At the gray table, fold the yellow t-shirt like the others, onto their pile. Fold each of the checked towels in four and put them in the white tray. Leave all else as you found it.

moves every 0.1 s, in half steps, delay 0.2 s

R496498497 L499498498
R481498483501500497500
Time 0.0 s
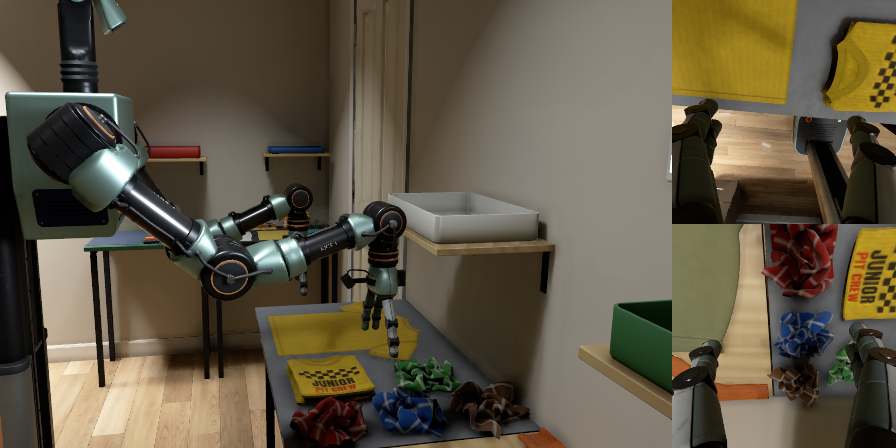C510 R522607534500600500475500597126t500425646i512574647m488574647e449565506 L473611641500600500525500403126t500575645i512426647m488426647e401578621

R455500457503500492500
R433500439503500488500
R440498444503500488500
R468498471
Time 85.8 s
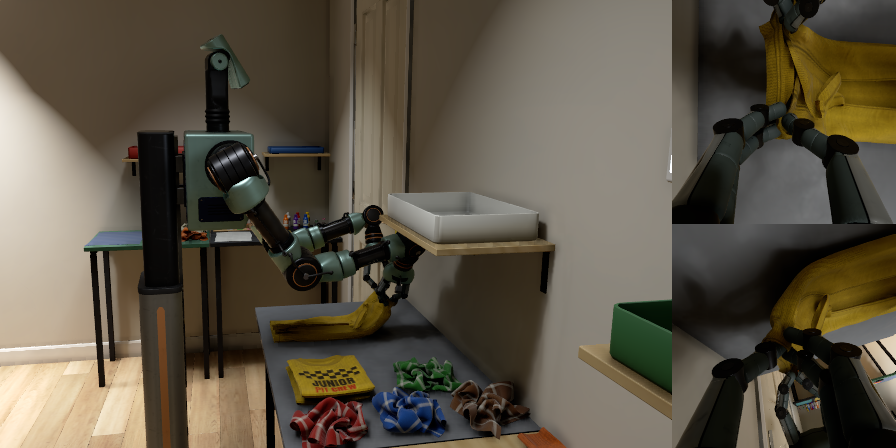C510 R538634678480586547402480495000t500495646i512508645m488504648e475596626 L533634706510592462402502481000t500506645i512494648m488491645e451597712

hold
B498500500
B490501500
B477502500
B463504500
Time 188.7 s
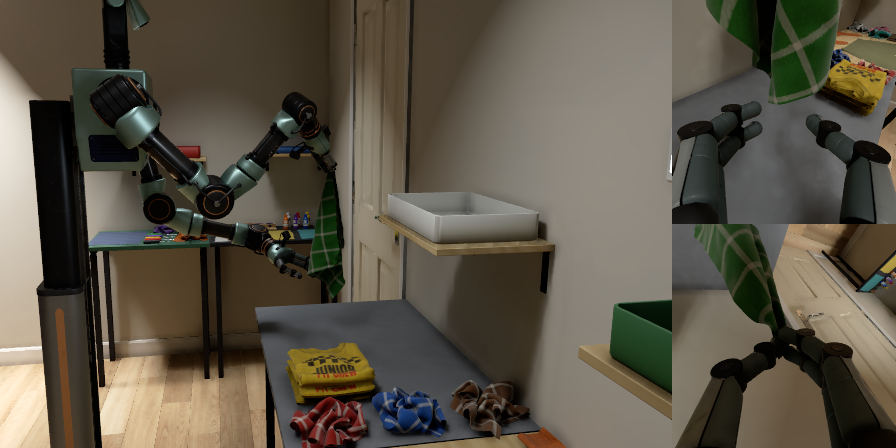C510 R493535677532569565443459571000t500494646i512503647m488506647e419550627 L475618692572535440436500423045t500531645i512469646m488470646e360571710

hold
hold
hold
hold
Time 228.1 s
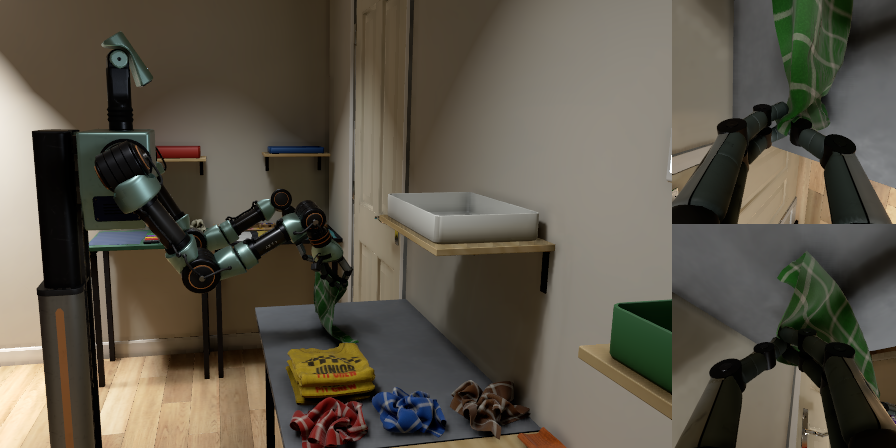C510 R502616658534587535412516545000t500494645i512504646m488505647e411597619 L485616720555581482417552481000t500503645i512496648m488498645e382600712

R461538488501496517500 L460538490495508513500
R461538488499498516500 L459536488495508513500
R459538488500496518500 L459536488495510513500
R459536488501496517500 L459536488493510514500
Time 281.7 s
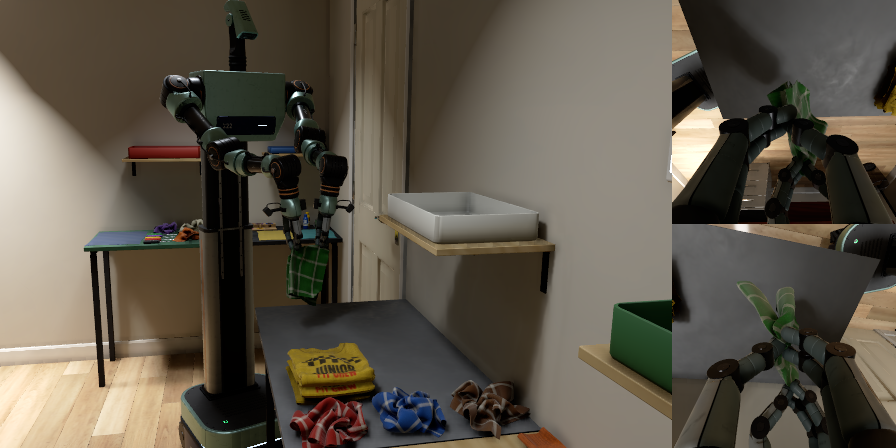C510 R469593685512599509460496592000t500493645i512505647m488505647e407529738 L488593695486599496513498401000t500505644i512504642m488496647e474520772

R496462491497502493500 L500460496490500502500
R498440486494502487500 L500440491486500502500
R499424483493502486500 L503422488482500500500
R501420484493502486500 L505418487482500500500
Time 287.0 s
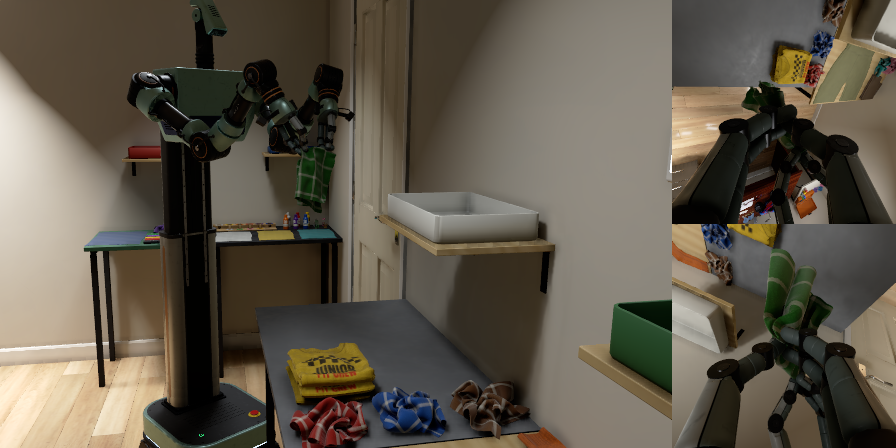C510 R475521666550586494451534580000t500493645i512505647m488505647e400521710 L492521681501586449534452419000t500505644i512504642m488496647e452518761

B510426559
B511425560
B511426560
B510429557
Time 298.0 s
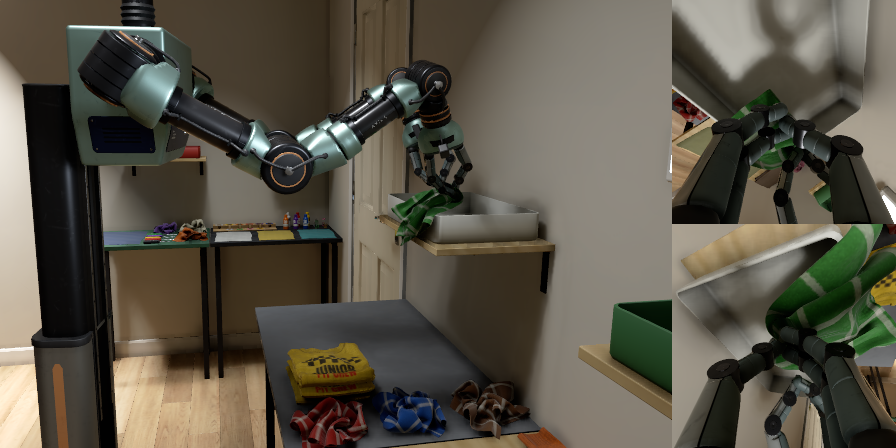C510 R561535560529590533404527509000t500493645i512505647m488505647e475520527 L559535581535590473587459475000t500504640i512496646m488502643e467520601

B512499502
Li500503499
hold
hold
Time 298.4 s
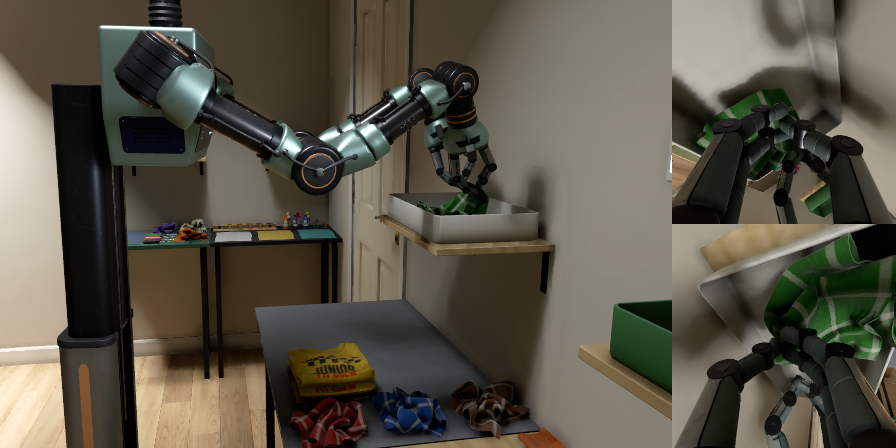C510 R572535562528590534404527507000t500493645i512505647m488505647e486521528 L569535583535590473588459476000t500504640i512496646m488502643e477520602

hold
hold
hold
hold
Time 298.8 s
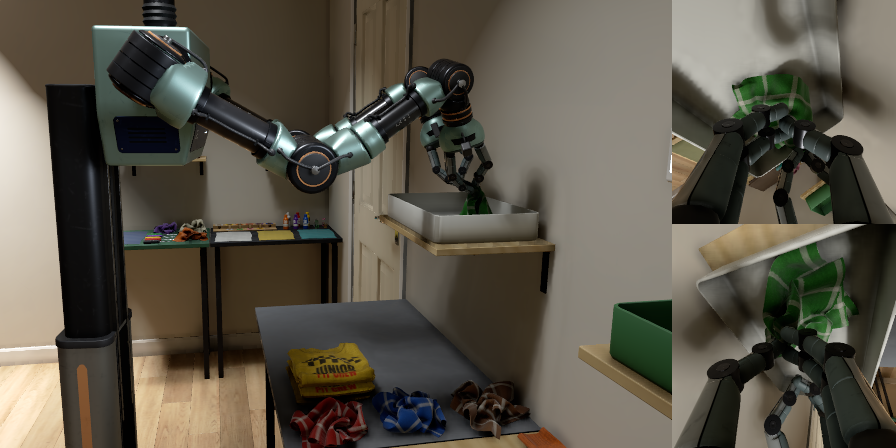C510 R570534562529590534404528507000t500493645i512505647m488505647e486520528 L567534583535590473587458476000t500504641i512496646m488502643e477520602

hold
hold
hold
hold
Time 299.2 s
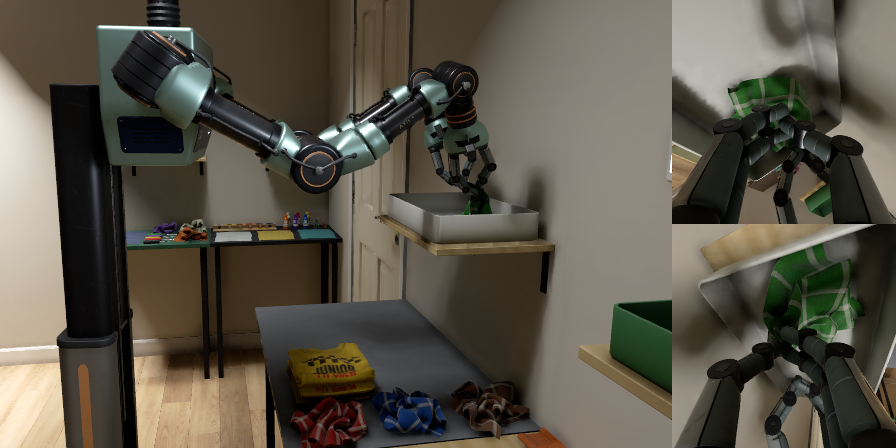C510 R572535562528590534404527507000t500493645i512505647m488505647e486520527 L569535583535590473588459476000t500504641i512496646m488502643e477520602

hold
R514502502498500501500 L500496509502500499500t500506502i500502499m500489504
R528506502496500500500 L500492518504500498500t500511503i500497500m500484505
R534510502493500499500 L498488523505500497500t500520503i500488500m500476505
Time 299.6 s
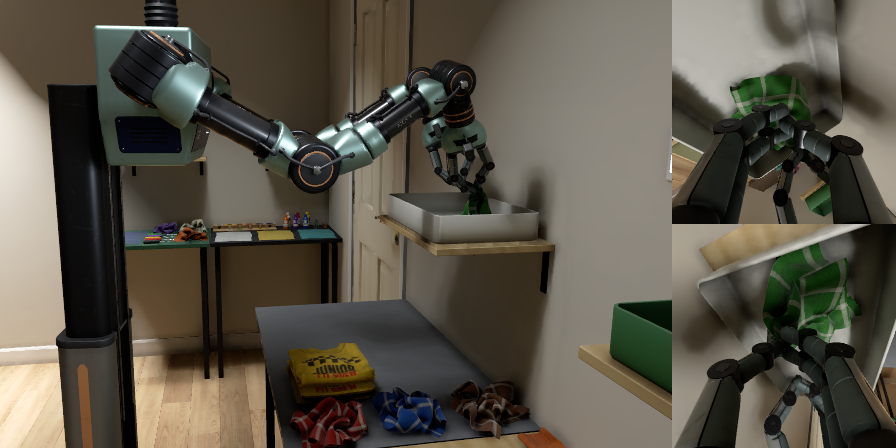C510 R571534562529590534404528507000t500493645i512505647m488505647e486520528 L568534583535590473588458476000t500504641i512496646m488502643e477520602

R532512502493500499500 L497488521505500497500t500525503i500486500m500476504
R529512502495502498500 L496490520505500497500t500516501i500484500m500482501
R529514502496502497500 L495490518t500507501m500490500
R529518500496502495500 L495492518504502500500t500501501m500495500
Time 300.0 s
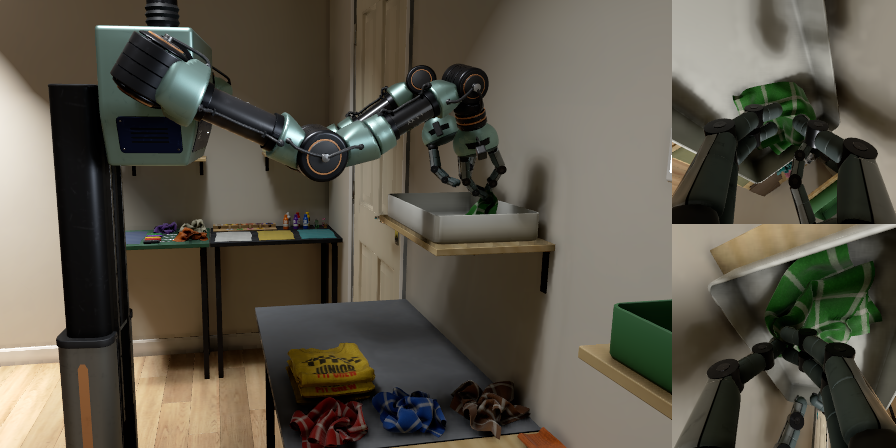C510 R578537563528591530404528506000t500493645i512505647m488505647e489514527 L569533587536590476587458474019t500521643i512488646m488483647e478520603

R528520498496500495500 L497492517506502499500t500499501m500499500
R523522498496500495500 L497492517t500498501m500501500
R521524499496502495500 L495492518504500498500i500500501
R517528499 L496492520504500500500t500498500m500502499
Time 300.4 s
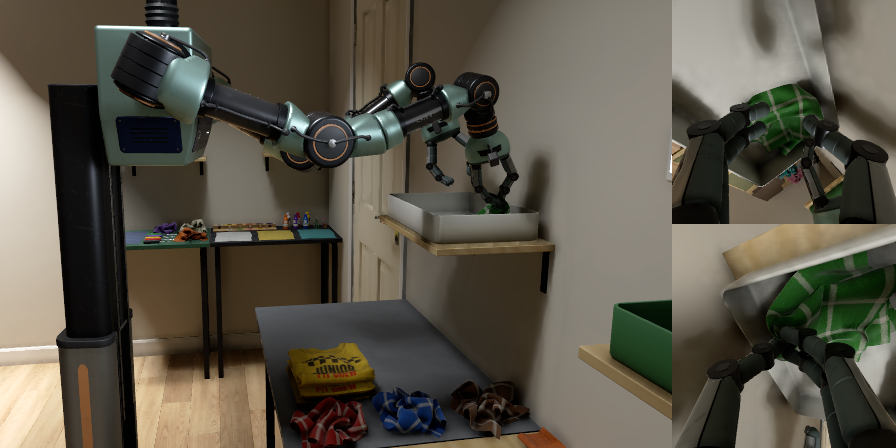C510 R585541563530592527405530506000t500493645i512505647m488505647e492508526 L568531591537591479586458472035t500528645i512477646m488474648e478519605

R513530498498500496500 L496494520505500502500
R510532498498500496500 L497494517505500502500
R505532497 L498496514504498500500t500499500m500501500
R501518497 L498496510
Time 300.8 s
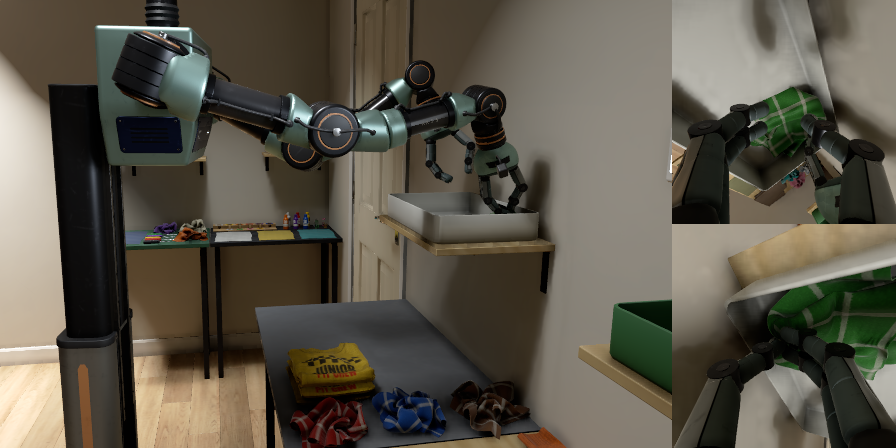C510 R590547562532591524405532506000t500493645i512505647m488505647e494504526 L568530595537591482586459471032t500526645i512477647m488476647e479519607

R496506497 Lt500499501m500501500
hold
R492498497499500498500
R493496499 Lt500499500
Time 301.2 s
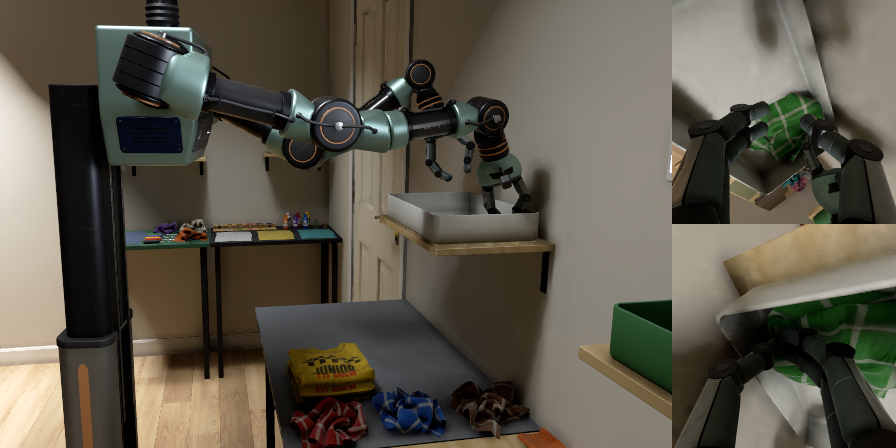C510 R591552562533591524406533506000t500493645i512505647m488505647e495502525 L569530597537592484587460471031t500525645i512477647m488476647e479519607

hold
hold
R492498497
R490498498t500519490i500485492m500485492
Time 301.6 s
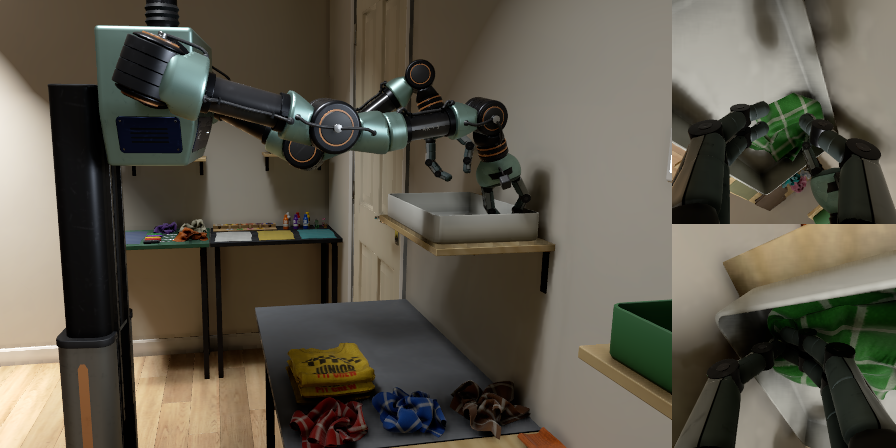C510 R591552562534591523406533506000t500493645i512505647m488505647e495503526 L569530597537592484587460471030t500524646i512477647m488477647e479519607

R488500497t500505496i500498497m500498497
R488500497t500491500i500510499m500510499
R488502497t500488501i500513500m500513500
Rt500486502i500514501m500514501
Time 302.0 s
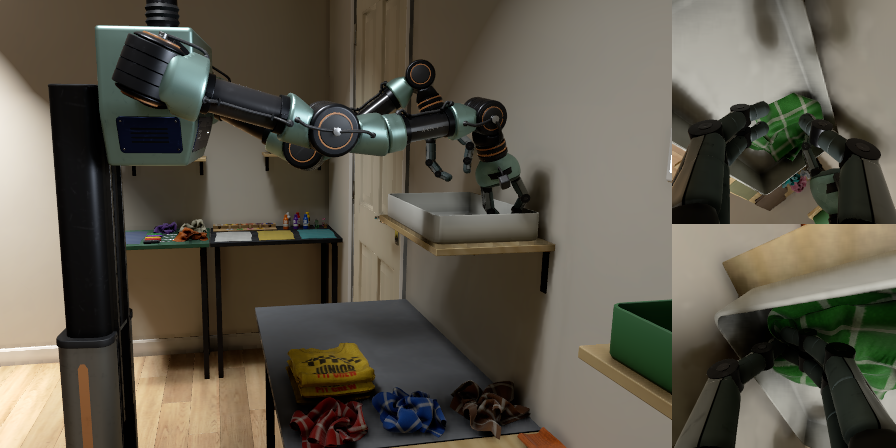C510 R591552562534591523406533506000t500493645i512505646m488505647e494505526 L569530597537592484587460471030t500524646i512477647m488477647e479519607

R490500498t500494501i500507501m500507501
R490500498
hold
hold
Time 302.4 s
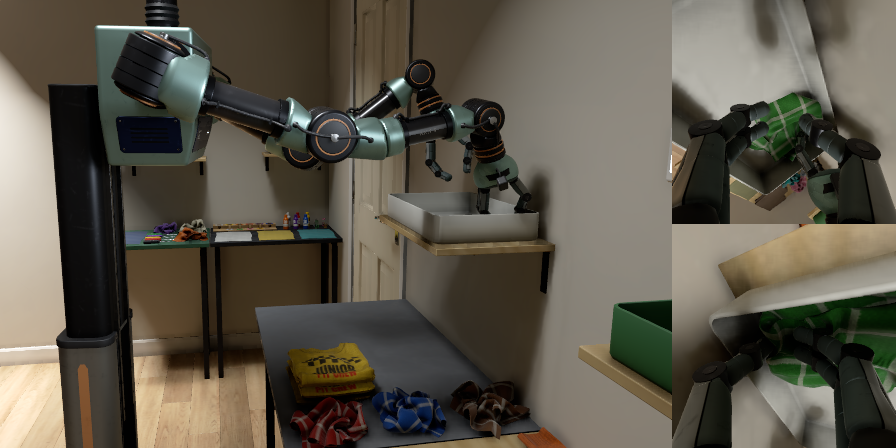C510 R590552562534591523406533506021t500480645i512518646m488518647e493507526 L569530597537592484587460471030t500524646i512477647m488477647e479519607

hold
Rm500499500
R495498498
R492498497
Ri500500501
hold
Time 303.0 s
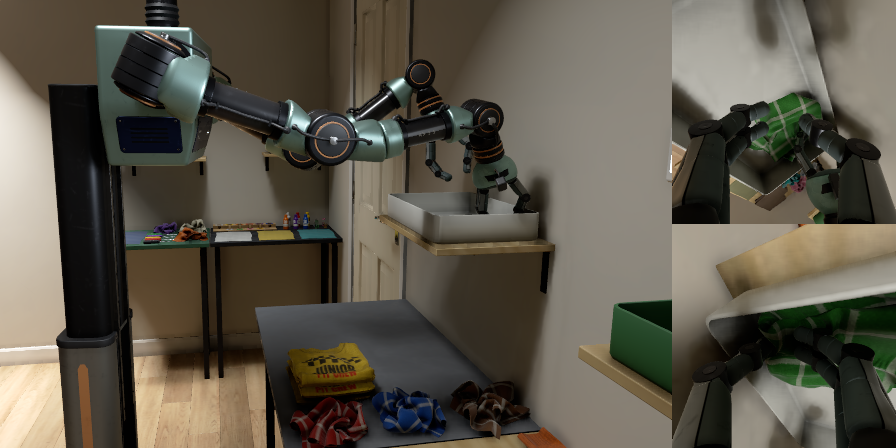C510 R589553562534591523406533506021t500480646i512518646m488518647e493508526 L569530597537592484587460471030t500524646i512477647m488477647e479519607

hold
hold
R492472497i500501500 L497498499501502502500
R487446495 L499498498
R482434495503500501500 L496492495499500498500
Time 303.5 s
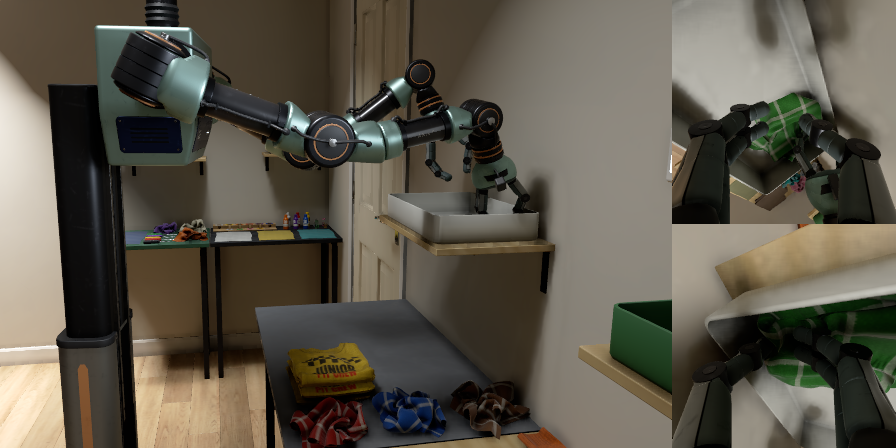C510 R589552561534591523406533506020t500480646i512517647m488518647e492509526 L569530597537592484587460471030t500524646i512477647m488477647e479519607

R478434495504500500500 L489486492
R476436491505500502500 L484478490499500494500
R473438490505498502500 L483474488499500494500
R471440490507498501500 L482476486499500494500
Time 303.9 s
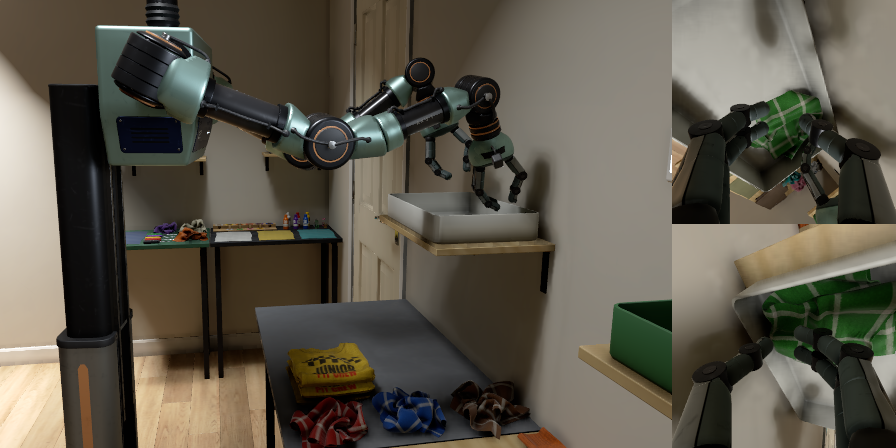C510 R586539561534591525406533507021t500480646i512518647m488518647e492510526 L568528596537591483586459470030t500524646i512477647m488477647e479518607

R466444489509498500500 L484478485498500492500
R463446487509498500500 L484478485498500492500
R462452485509498500500 L484478485497500493500
R475470490 L489484490
